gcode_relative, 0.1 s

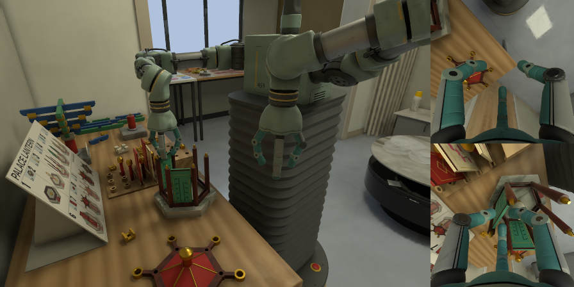R 472 -121 167, -1 -1 -100, -39 92 0, 27, tips 0 -22 146, 18 10 146, -18 10 147. L 368 243 240, 0 0 -100, -92 39 0, 62, tips 0 39 147, 33 -20 147, -34 -19 147. Base. Camera 799 552 532, -57 -71 -41, -78 63 -2

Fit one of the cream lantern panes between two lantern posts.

T1 G91 G1 X-2.0 Y-5.4 Z10.9 A0.0 B0.0 C3.7 S27.3
T2 G91 G1 X0.0 Y0.0 Z0.0 A0.0 B0.0 C0.0 S62.1
